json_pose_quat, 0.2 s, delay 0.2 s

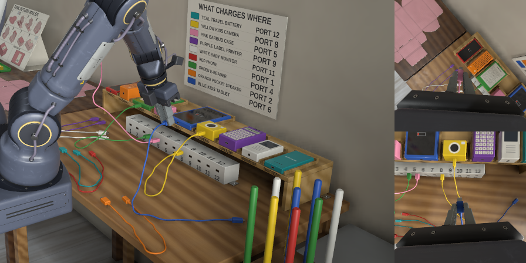R 459 -167 200, 38 4 -93, 12 -99 1, 16. L 580 351 342, 27 26 -93, 70 -71 0, 12. Base. Camera -403 -1260 696, 62 70 -35, 76 -65 5
{"right": {"position": [0.459, -0.167, 0.200], "rotation": [0.008, -0.980, -0.057, -0.192], "gripper": 0.016}, "left": {"position": [0.580, 0.351, 0.342], "rotation": [0.072, -0.908, -0.371, -0.178], "gripper": 0.012}, "base": [0.000, 0.000, 0.000]}

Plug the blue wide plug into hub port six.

{"right": {"position": [0.453, -0.065, 0.205], "rotation": [0.005, -0.981, -0.035, -0.193], "gripper": 0.000}, "left": {"gripper": 0.000}}
